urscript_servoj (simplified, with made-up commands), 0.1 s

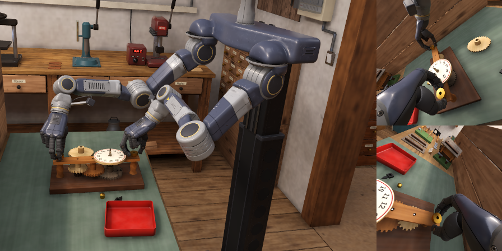R joints 7 57 -19 43 46 -77 -57, 656 -110 122, 0 -1 -100, 49 87 -1, 29, tips 15 25 124, 24 69 126, 7 68 126, -9 41 57, -21 41 51. L joints 7 59 -93 103 21 -95 89, 402 -54 123, 0 0 -100, -100 6 0, 29, tips 15 -25 124, 24 -68 125, 7 -70 125, -10 -42 56, -22 -41 51. Torso joints 694. Base. Camera 870 1187 777, -44 -81 -38, -89 45 9
right: servoj([0.1268, 0.9871, -0.3244, 0.7476, 0.7970, -1.3357, -0.9961])
right: rq_move(178)
right: set_thumb([0.015, 0.025, 0.124])
right: set_index([0.024, 0.069, 0.126])
right: set_middle([0.007, 0.068, 0.126])
right: set_ring([-0.009, 0.041, 0.057])
right: set_little([-0.021, 0.041, 0.051])
left: servoj([0.1299, 1.0227, -1.6273, 1.8001, 0.3747, -1.6517, 1.5586])
left: rq_move(179)
left: set_thumb([0.015, -0.025, 0.124])
left: set_index([0.024, -0.068, 0.125])
left: set_middle([0.007, -0.070, 0.125])
left: set_ring([-0.010, -0.042, 0.056])
left: set_little([-0.022, -0.041, 0.051])
set_torso([0.694])
set_base([0.000, 0.000, 0.0000])

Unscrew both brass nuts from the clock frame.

right: servoj([0.1195, 0.8403, -0.3480, 1.0155, 0.5282, -1.2305, -0.4447])
right: rq_move(169)
right: set_thumb([0.015, 0.023, 0.124])
right: set_index([0.024, 0.070, 0.126])
right: set_middle([0.007, 0.069, 0.125])
right: set_ring([-0.010, 0.041, 0.057])
right: set_little([-0.021, 0.040, 0.052])
left: servoj([0.3224, 1.1104, -1.7325, 1.8664, 0.4957, -1.2756, 1.1712])
left: rq_move(173)
left: set_thumb([0.015, -0.024, 0.124])
left: set_index([0.024, -0.070, 0.125])
left: set_ring([-0.010, -0.041, 0.059])
left: set_little([-0.022, -0.040, 0.053])
set_base([0.000, 0.000, 0.0002])
